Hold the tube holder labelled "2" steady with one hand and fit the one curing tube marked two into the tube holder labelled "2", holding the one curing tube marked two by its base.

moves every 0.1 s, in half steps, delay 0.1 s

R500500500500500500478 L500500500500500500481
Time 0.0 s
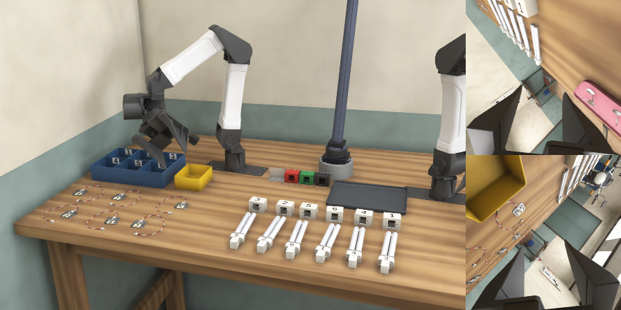C523 R453638570519543412577437486075 L619641495424552461565559452075

R510502488503500503500 L484500502499498496500
R526506468508502510500 L460502503498496490500
R545508445516502519500 L429504505497496484500
R561508425519504522500 L407506506493494479500
R577508423522506526500 L393506505493492477500
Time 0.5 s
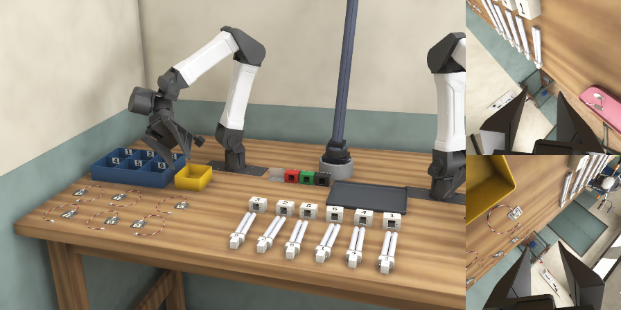C523 R459640563516551415581445482053 L610641496428555459569554452056

R592510437520506526500 L388506504493492477500
R604512461522506524500 L390506502493492477500
R612514479521506522500 L388504504493494477500
R615512493521504522500 L387502507495494477500
R617512501519504522500 L388500504495496477500
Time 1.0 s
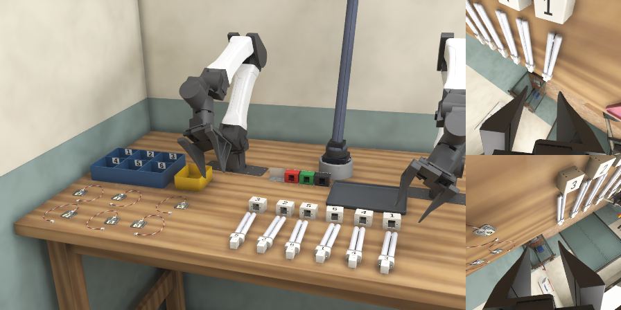C523 R485642551500567426590467470053 L581642496443566450582536455056

R620512506519504522500 L386500503492496475500
R619508509517504521500 L386506505492498475500
R621506508517502521500 L385508507494498475500
R621510508517502521500 L383508509496498474500
R610512506517502521500 L381508510494496475500
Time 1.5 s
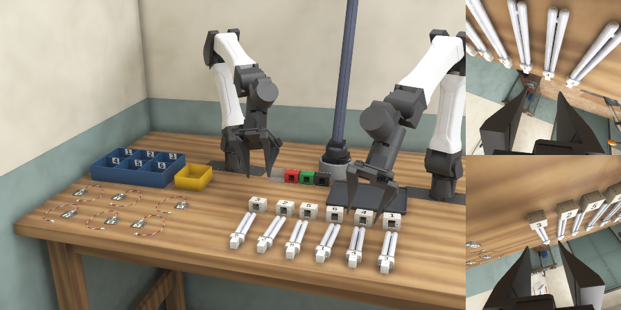C523 R511644552488576436593485465053 L556643496457572445588520457056

R593514506514502517500 L382508512495496477500
R571514507511502512500 L386510511495496477500
R550512505508502508500 L385512509496496474500
R531508503506502507500 L393514509497496476500
R518502500 L410516510496496480500
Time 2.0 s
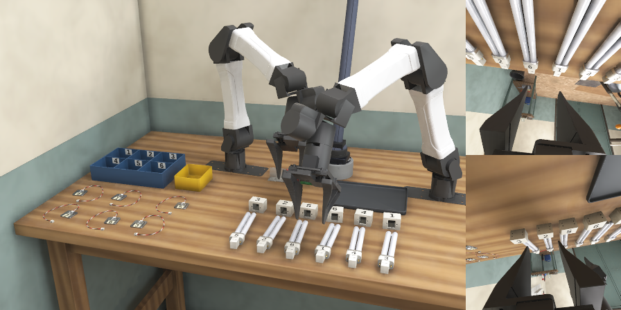C523 R529647554479580443593499463053 L528644498473576441592501460056

L435514510497498484500
R504500499 L455512508499498486500
L470508505
L482506502499498494500
L492504502
